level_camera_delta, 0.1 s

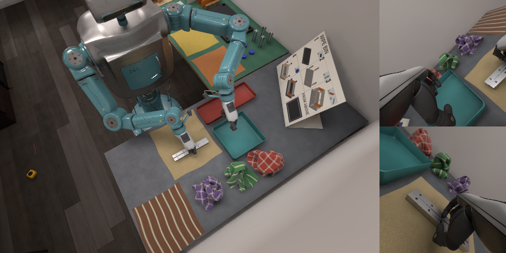R -47 1005 367, 0 100 0, 50 0 -86, 9, tips 17 29 106, 19 62 107, 7 45 64. L 142 898 455, 0 100 0, -45 0 89, 32, tips 15 -15 109, 15 -79 109, 6 -44 74. Base. Camera 1781, -4 90 44, 100 5 0

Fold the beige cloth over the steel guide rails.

R500500500500500500503t500499500i499504500m500500506 L500500500t500500500i500500500m500500500 B500500500
